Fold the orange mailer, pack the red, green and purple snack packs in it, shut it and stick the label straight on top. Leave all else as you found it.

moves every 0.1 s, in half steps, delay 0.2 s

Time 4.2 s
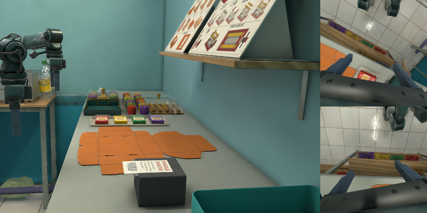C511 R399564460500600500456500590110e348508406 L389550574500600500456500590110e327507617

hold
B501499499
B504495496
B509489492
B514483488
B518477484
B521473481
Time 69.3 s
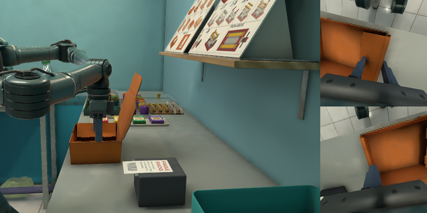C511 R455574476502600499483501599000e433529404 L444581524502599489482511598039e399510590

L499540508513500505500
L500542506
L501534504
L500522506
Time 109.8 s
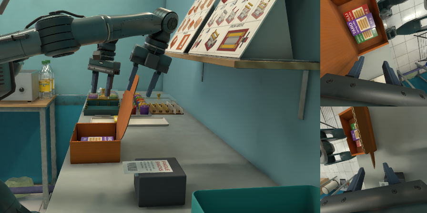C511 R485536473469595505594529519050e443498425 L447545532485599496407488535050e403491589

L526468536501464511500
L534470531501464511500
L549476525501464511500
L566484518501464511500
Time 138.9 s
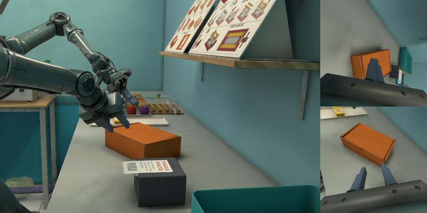C511 R473560463536563569592464485040e411508365 L479556538568564463524433429000e390480594

R511496468509474473500 L490496522493470525500e493486496
R508496469510474472500 L491496520492470525500e495498502
R507496475508476475500 L493496521492470525500e494508511
R505496485505486485500 L493492521492470523500e495514513
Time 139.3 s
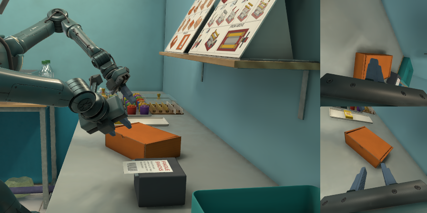C511 R475560458533553578587450497040e406514361 L477555542563572472546436438000e388478593

L490494522494470523500e497516514
L490494522494472523500e500518513
L492494518493474521500e501514509
L494498511
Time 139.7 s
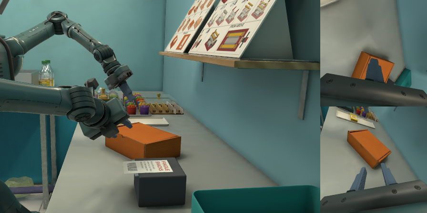C511 R475559455531547582582442502040e403517360 L475554547554582482570444456000e387481596

L499500504499496504500
hold
hold
B500500497
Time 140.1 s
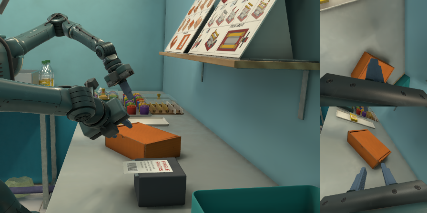C511 R475559455531547582582442502040e403517360 L474553548551585483576447462000e387482597

B500500486
B500500468
B500500452
B500500444
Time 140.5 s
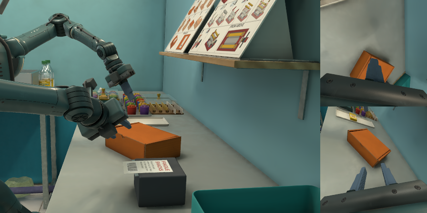C511 R474559450535548581582442499040e398517357 L477553543550584481574447459000e392482595

B500500448
B500500460
B500500480
hold
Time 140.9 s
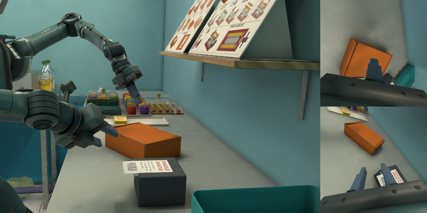C511 R468559431546547575581442487040e379517351 L484553522547585474567447448000e408482587

hold
hold
hold
R506510489497500484500
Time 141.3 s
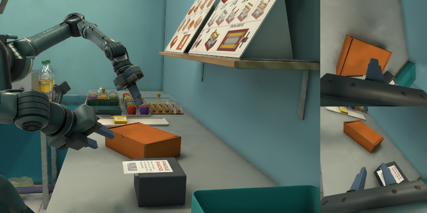C511 R467559430547547575581442486040e378517351 L485553522547584474567447448000e409482587

R513520481491500470500
R514526477490498463500
R514524477490498461500
R514524477490498461500
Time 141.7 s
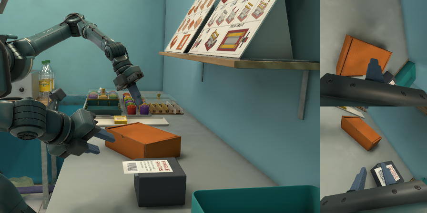C511 R469562427554542573569429490040e376520350 L485553521547584474567447448000e409482587

R514522477490498463500
R510518482491500470500
R506514487493500477500
R506510489494498479500
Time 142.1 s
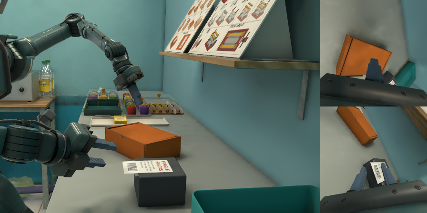C511 R472566423562532572551414494040e374525350 L485553521547584474567447448000e409482587

R507510492494498481500
R506512494496498482500
R506512494496498482500
R506512489496500482500
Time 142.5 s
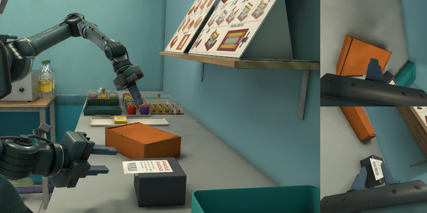C511 R474569421566525571537407498040e372532351 L485553521547584474567447448000e409482587

R506510489494500481480
R516514497494500481500
R530518510496500480500
R537514523497500484500e519572536
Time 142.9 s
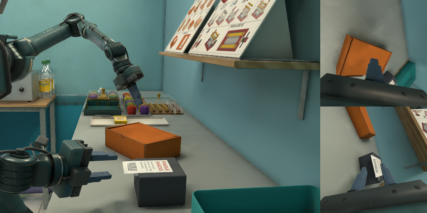C511 R475571419568519570525403501033e369542353 L485553521547584474567447448000e409482587

R535506529e528544529
R526498524e524520517
hold
hold
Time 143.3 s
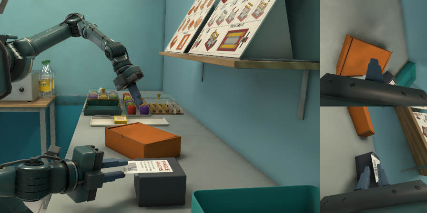C511 R482573424570514570516401503020e373556360 L485553521547584474567447448000e409482587

hold
hold
R500500500500500500480
hold
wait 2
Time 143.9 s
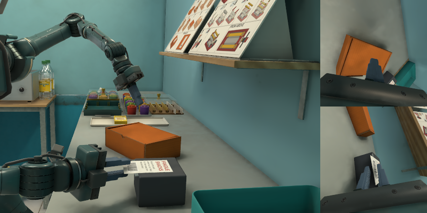C511 R482573425570514570517401503020e374556360 L485553521547584474567447448000e409482587

hold
hold
R496506499
R490490499e492488491
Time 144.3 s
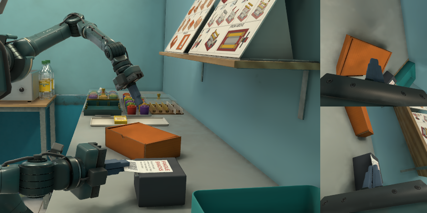C511 R482572425570513570515401503000e373556360 L484553521547584474567447448000e409482587

R480472497e484478484
R468454495e475472481
R466448495499500502500e472474482
R470446496e475470481
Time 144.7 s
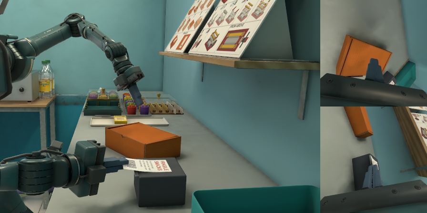C511 R480568424570514570516401503000e370553358 L485553521547584474567447448000e409482587

R470446496
R468444495
R472452497
R484474499
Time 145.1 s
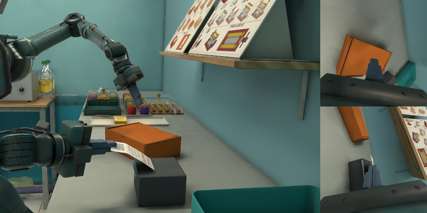C511 R473557423570514570517402503000e365545353 L485554521547584474567447448000e409482587

R496492501
hold
hold
R510500544500490500500e533526514
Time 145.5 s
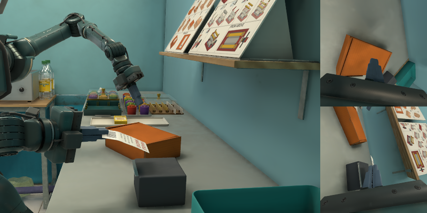C511 R470552423570514570517402503000e363541352 L485553521547584474567447448000e409482587

R519502587500482500500
R526500610500478500500
R523502611500478500500
R521502611500478500500
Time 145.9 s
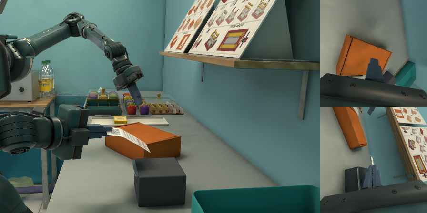C511 R473552434564514576517401504000e374548356 L485553521547584474567447448000e409482587

R521502611499478502500
R521500611499476502500
R521500611502476501500
R522502609502478501500
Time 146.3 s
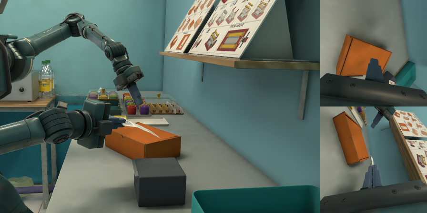C511 R477552455552514584516402507000e388553364 L485553521547584474567447448000e409482587

R522502609500478500500
R522500609500478500500
R519504606500478500500 L503504497
R515518587500482500500 L522520478e530528487
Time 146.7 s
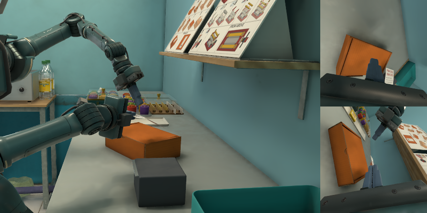C511 R481552478537514592515402509000e404559380 L485553521547584474567447448000e409482587

R508536564500486500500 L543538455e553554474
R500550530 L555550445500498500500e564566461
R492556504500498500500 L554552447e559556452
R489550490 L540558459501498498500e545540454
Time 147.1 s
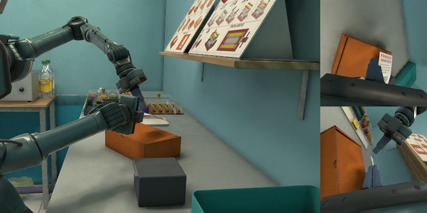C511 R484556497524514596513401511000e414562396 L489557517546585474567447448000e415487584

R489544490 L525562470e532530462
R491540490 L511552485
R492534493 L504534495500500500500
R495520496 L499516502
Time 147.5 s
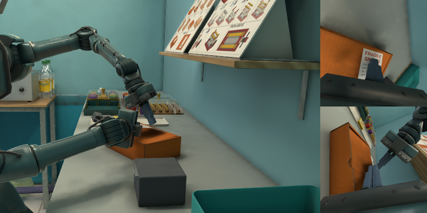C511 R482567496523514596513401511000e409568398 L498571507547585475567447448000e425498574

R498508499
hold
L499510502
R498500499500500500510
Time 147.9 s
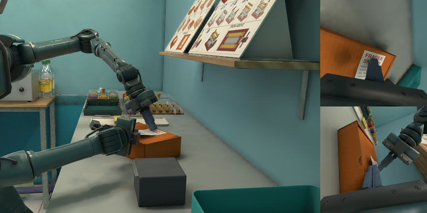C511 R481571496524514596513401511000e408569398 L498573507547584474567447448000e426499574

R498500499500500500508
hold
hold
R498502495
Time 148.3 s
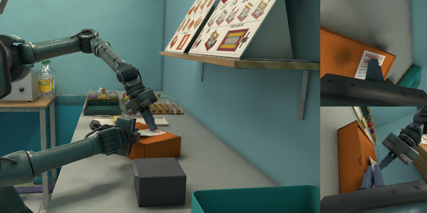C511 R481571496524514596513401511006e408569398 L498573507547584474567447448000e426499574

R494502475
R488500449
R482500428e470494445
R477500418 L499508502
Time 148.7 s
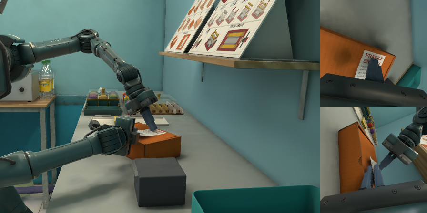C511 R480570494523514596513401511006e407569396 L498573507547584474567446448000e426499574

R471496412 L497494501
R468496413 L493480496
R479496444500498500500 L470482477
R492498480 L452496460
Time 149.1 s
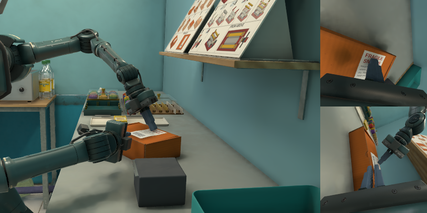C511 R475570475524514596513402511006e396568381 L498572507547585474567447448000e425498574

L462518468e505492485
L486524487e506500487
L497502497
L494478494
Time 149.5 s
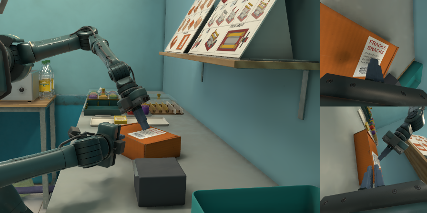C511 R473570471523514596513401511006e395568380 L491573501547585475567447448000e426496571

L472482476
L455498459
L462520468
L486528487
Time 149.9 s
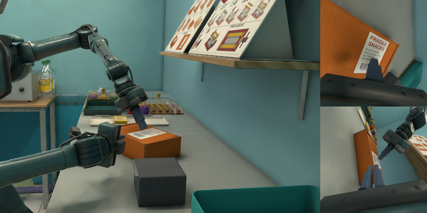C511 R473570471523514596513401511006e395568380 L487571497547585475567447448000e426493570

L498522499
hold
hold
R489488471500500500534 L493468508501502503540e487476508
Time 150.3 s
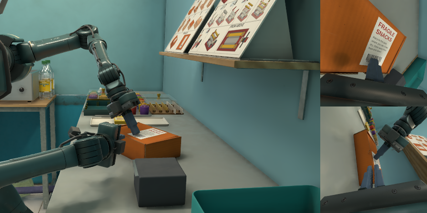C511 R473570471523514596513401511006e395567380 L484574494547584474567447448000e427495569

R477476444 L482430517503508503540e471456524
R472468427 L461416533506518502540e455454550
R473468430 L438436551509526505540
R473470432 L429448560510530508500
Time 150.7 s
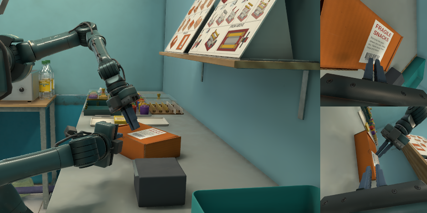C511 R470567463523514596513402511021e390565373 L481564497545585474566448445015e421488574

R475472437 L426448561510530508500
R484482459 L426448561510530508500
R494494485 L426450563510532508500
L426450563510532508500e431506561
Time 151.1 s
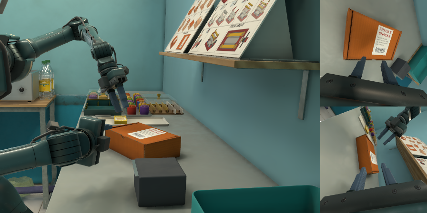C511 R465561449523514596513402512040e383560366 L466553509536589472555455429050e408486590

L431452559510530508500e437506548
L455468538507518504500
L482488515503508503500
L499500502
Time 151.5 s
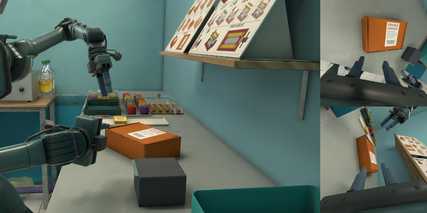C511 R465561449523514596513402511040e383560366 L452543522526592471540463416050e396487601

hold
hold
hold
hold
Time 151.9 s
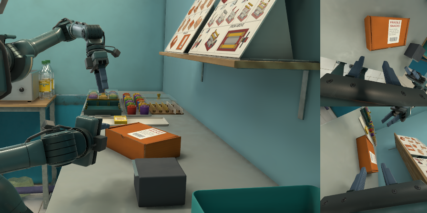C511 R465561449523514596513402511040e383560366 L451542522524593472539464415050e396487601

hold
hold
hold
hold
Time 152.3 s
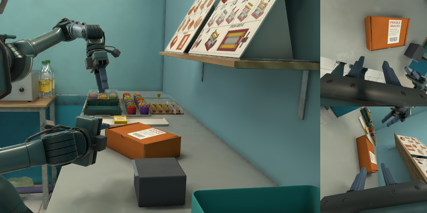C511 R465561449523514596513402511040e383560366 L451542522524593472539464415050e396487601

hold
hold
hold
hold
